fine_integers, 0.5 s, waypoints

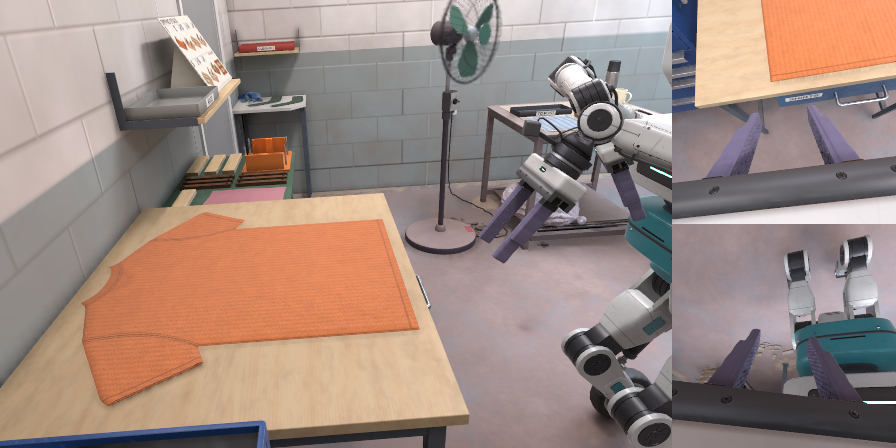R 295 116 267, -44 16 -88, -35 -94 0, 64. L 653 264 286, 58 -2 -82, -2 -100 0, 64. Base. Camera 965 987 694, -4 -90 -43, -100 6 -5
29539,11557,26746,-29217,5260,7286,6449,65326,26445,28566,29859,-342,9472,6378,0,0,0

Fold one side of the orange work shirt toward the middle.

29553,11541,26753,-29215,5262,7280,6449,65326,26441,28566,29882,-216,9502,6378,5961,99,365
